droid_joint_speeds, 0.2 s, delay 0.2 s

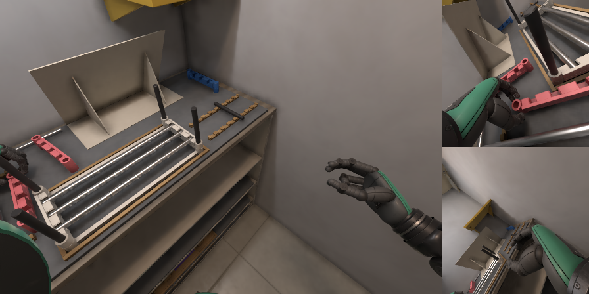R joints 6 77 -41 118 -139 -27 -74, 411 -148 144, 8 100 0, 100 -8 0, 27, tips 15 26 124, 24 68 126, 6 68 126, -10 40 66, -21 40 59. L joints -24 53 56 74 86 -82 -64, 276 670 56, 0 0 -100, -95 32 0, 34, tips 15 -22 125, 24 -71 126, 7 -71 125, -10 -41 65, -22 -40 58. Torso joints 305. Base. Head 14 43. Camera 108 21 501, 66 18 -73, 25 -97 -2

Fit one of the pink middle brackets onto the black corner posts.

[0.00, 0.00, 0.00, 0.00, 0.00, 0.00, 0.00, 0.71, 0.000, 0.000, 0.000, 0.000, 0.000, 0.000, 0.000, 0.000, 0.000, 0.000, 0.000, 0.000, 0.000, 0.000, 0.000, -0.31, -0.55, 0.40, 0.93, -0.10, -0.07, -0.31, 0.64, 0.000, 0.000, 0.000, 0.000, 0.000, 0.000, 0.000, 0.000, 0.000, 0.000, 0.000, 0.000, 0.000, 0.000, 0.000, 0.000, 0.000, 0.000, 0.00, 0.00, 0.00]
